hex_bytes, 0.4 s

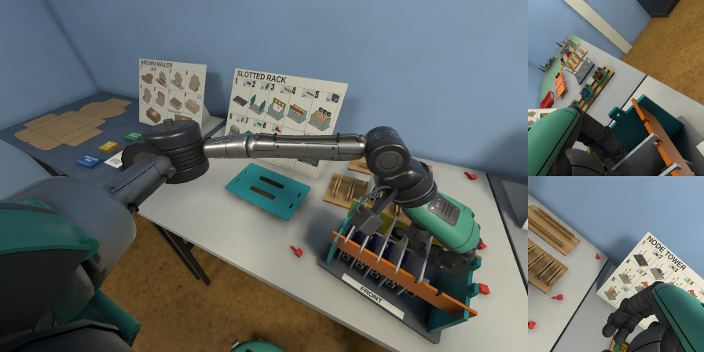R 464 161 32, 0 100 0, 45 0 89, 12, tips 15 34 125, 24 60 126, 6 61 125, -10 40 66, -21 39 60. L 263 361 162, 19 98 7, -75 10 65, 0, tips 15 -41 124, 23 -54 125, 6 -54 125, -10 -42 56, -22 -41 51. Base. Head 28 37. Camera 1290, -4 69 72, 100 6 0

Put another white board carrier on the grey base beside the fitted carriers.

800800800800800800DFA80080080080080080080080080080080080080080080081480F876800800800FFF800800800800800800800800800800800800800800800800800800800800
